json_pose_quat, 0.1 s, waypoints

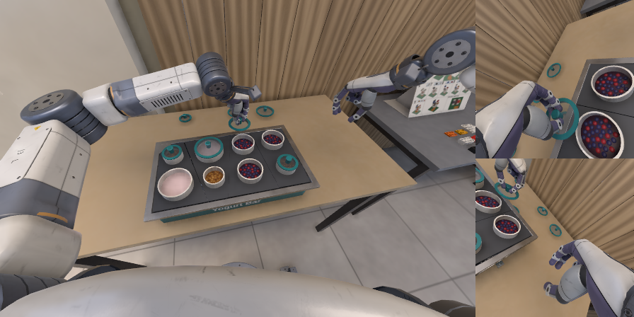R 559 -301 237, 0 1 -100, 82 58 1, 33, tips 15 23 124, 23 71 125, 6 71 125, -10 40 66, -21 39 59. L 595 28 172, 1 0 -100, -91 42 -1, 10, tips 15 -34 124, 24 -58 125, 7 -60 125, -10 -42 57, -22 -41 51. Base. Camera 125 5 534, 62 4 -78, 6 -100 0
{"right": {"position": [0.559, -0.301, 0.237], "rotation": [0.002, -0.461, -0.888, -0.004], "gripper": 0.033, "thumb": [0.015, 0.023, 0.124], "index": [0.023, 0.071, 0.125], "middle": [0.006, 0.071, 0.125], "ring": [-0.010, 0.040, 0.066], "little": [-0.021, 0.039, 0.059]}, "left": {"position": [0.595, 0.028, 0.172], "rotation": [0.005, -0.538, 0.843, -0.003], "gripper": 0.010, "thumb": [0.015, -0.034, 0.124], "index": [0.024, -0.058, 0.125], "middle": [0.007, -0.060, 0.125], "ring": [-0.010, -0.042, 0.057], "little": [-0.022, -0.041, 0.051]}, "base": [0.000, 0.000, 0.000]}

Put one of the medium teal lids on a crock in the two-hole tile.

{"right": {"position": [0.559, -0.300, 0.236]}, "left": {"position": [0.533, 0.010, 0.163], "rotation": [0.000, -0.535, 0.845, 0.001], "gripper": 0.000, "thumb": [0.017, -0.051, 0.118], "index": [0.022, -0.049, 0.122], "middle": [0.006, -0.052, 0.121], "ring": [-0.011, -0.042, 0.056], "little": [-0.021, -0.041, 0.051]}}
